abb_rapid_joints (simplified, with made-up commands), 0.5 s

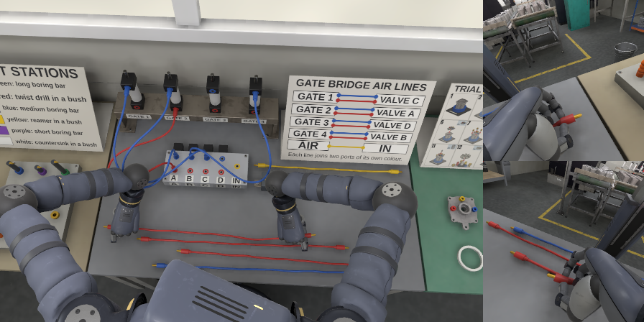R joints 80 30 -118 97 103 -93 -108, 352 -224 24, 2 -40 -91, -100 -4 0, 0, tips 18 38 105, 20 61 107, 7 44 64, -10 41 57, -21 40 52. L joints 83 48 -123 99 -83 93 61, 344 353 24, -2 41 -91, 100 4 0, 2, tips 18 -34 106, 18 -57 107, 7 -45 62, -10 -43 55, -22 -42 51. Torso joints 741. Base. Camera 82 -48 1191, 40 2 -92, 5 -100 0
T_ROB_R: MoveAbsJ [79.7,30.0,-117.6,97.1,102.9,-93.1,-107.9], v10, fine, tool0;
T_ROB_R: g_MoveTo 0.0;
T_ROB_R: Set_thumb [17.7,38.4,105.2];
T_ROB_R: Set_index [20.2,61.3,106.7];
T_ROB_R: Set_middle [6.5,43.7,64.4];
T_ROB_R: Set_ring [-9.8,41.0,57.3];
T_ROB_R: Set_little [-21.5,40.3,52.2];
T_ROB_L: MoveAbsJ [83.2,48.3,-122.8,99.5,-82.5,92.5,60.7], v10, fine, tool0;
T_ROB_L: g_MoveTo 1.9;
T_ROB_L: Set_thumb [17.7,-34.4,105.7];
T_ROB_L: Set_index [18.4,-57.4,107.4];
T_ROB_L: Set_middle [6.8,-45.1,62.2];
T_ROB_L: Set_ring [-10.0,-43.0,55.4];
T_ROB_L: Set_little [-21.9,-41.9,50.6];
Set_torso [741.2];
Set_base [0.0,0.0,0.0];

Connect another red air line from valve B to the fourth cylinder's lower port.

T_ROB_R: MoveAbsJ [84.7,34.8,-115.1,104.6,105.2,-90.4,-103.2], v80, fine, tool0;
T_ROB_R: Set_thumb [19.9,55.2,94.0];
T_ROB_R: Set_index [21.3,44.5,96.6];
T_ROB_R: Set_middle [6.5,44.1,63.6];
T_ROB_R: Set_ring [-10.7,42.6,55.9];
T_ROB_R: Set_little [-21.6,41.5,51.1];
T_ROB_L: MoveAbsJ [87.2,53.3,-123.2,113.0,-85.3,93.2,65.5], v150, fine, tool0;
T_ROB_L: g_MoveTo 0.0;
T_ROB_L: Set_thumb [18.1,-41.7,102.4];
T_ROB_L: Set_index [19.5,-49.2,102.9];
T_ROB_L: Set_middle [6.8,-44.4,62.4];
T_ROB_L: Set_ring [-10.1,-43.1,55.3];
T_ROB_L: Set_little [-21.2,-41.0,51.3];
